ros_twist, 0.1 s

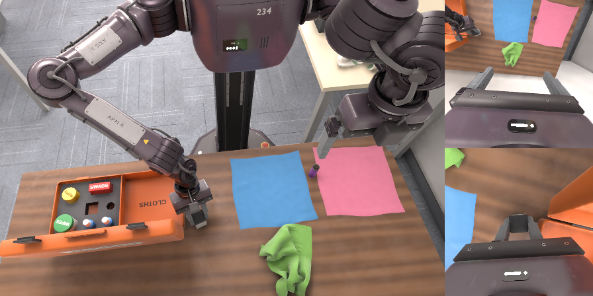R 482 -189 45, 35 12 -93, 32 -95 0, 36. L 537 117 493, 0 0 -100, 0 100 0, 110. Base. Camera 770 -135 939, -50 5 -86, 12 99 -2

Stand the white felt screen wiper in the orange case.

right_twist: {linear: {x: 0.000, y: 0.000, z: 0.060}, angular: {x: 0.00, y: 0.00, z: 0.00}}
right_gripper: {position: 0.033}
left_twist: {linear: {x: 0.000, y: 0.000, z: 0.000}, angular: {x: 0.00, y: 0.00, z: 0.00}}
left_gripper: {position: 0.110}
cmd_vel: {linear: {x: 0.000, y: 0.000}, angular: {z: 0.00}}
